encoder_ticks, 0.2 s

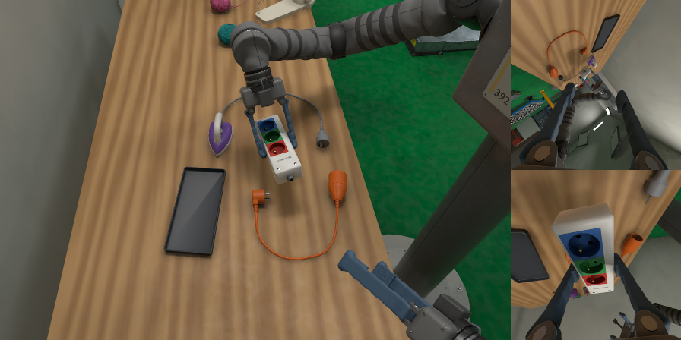R joints 30 45 -16 102 -141 129 86, 482 -266 120, -5 54 -84, -98 13 15, 63. L joints 38 56 -35 110 -79 64 -120, 510 128 251, 16 -93 -34, 69 -14 71, 86. Camera 764 289 845, -22 -56 -80, -92 39 -1
2391,2555,1867,3206,446,3521,3031,63,2481,2683,1646,3300,1149,2779,686,86

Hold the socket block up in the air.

2463,2467,1822,3158,471,3521,3122,53,2536,2693,1604,3315,1049,2780,651,78
